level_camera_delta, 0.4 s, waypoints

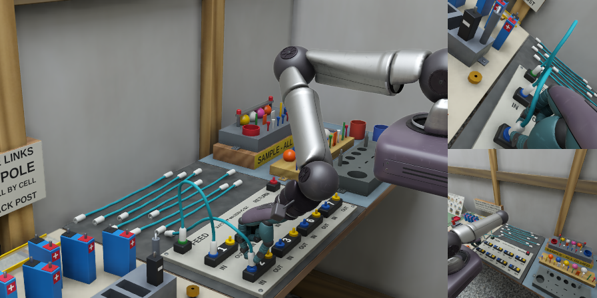R 80 646 1103, -6 100 3, -83 -6 55, 1, tips 18 36 124, 16 59 126, 7 45 63, -10 43 56, -22 41 51. Base. Camera 714, 1 35 94, 100 -3 0

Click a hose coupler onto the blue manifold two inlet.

R502518500500500499499t502534483i507463480m500500500r499499501l501500501 B501500500
